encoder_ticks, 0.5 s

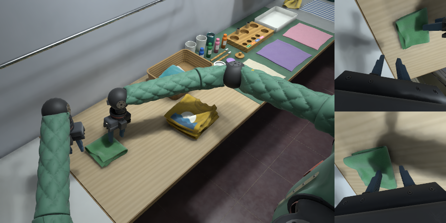R joints 80 9 -87 74 84 -78 65, 859 193 43, 0 20 -98, 0 -98 -20, 49. L joints 72 52 -63 91 84 -102 1, 840 386 151, -5 -8 -100, -57 -82 9, 33. Torso joints 613. Base. Camera 144 620 1027, 48 -51 -71, -71 -70 2
2960,2148,1062,2889,3009,1157,2783,49,2869,2640,1329,3082,3004,887,2062,33,613,0,0,2048

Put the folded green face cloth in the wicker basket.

2954,2146,1061,2886,3006,1162,2781,49,2869,2640,1329,3082,3004,887,2062,33,613,0,0,2048
